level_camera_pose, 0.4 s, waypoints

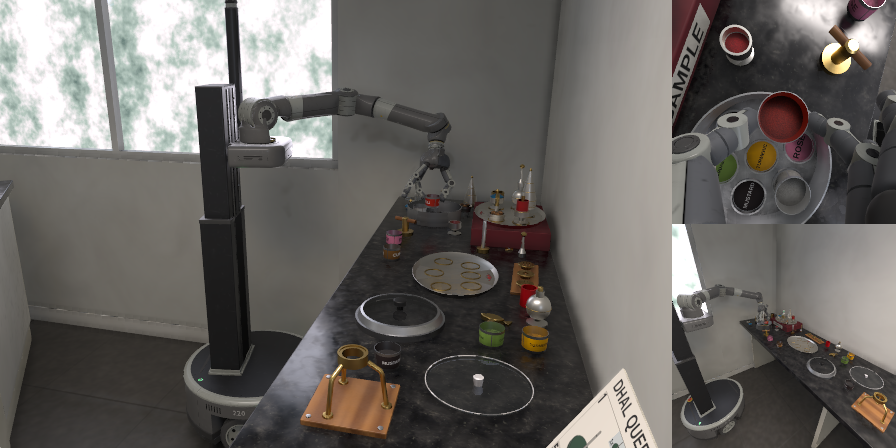R 356 490 2001, -12 86 -50, -99 -13 2, 48, tips 0 -38 176, 30 101 174, 0 33 178, -30 99 173. Base. Camera 604, 0 29 96, 100 1 0
R589622750488586450401487502048t500500500i500500500m500500500r500500500 B500500500

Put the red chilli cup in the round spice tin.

R589635751488586450401487503033t500504499i500506496m500495499r500508497
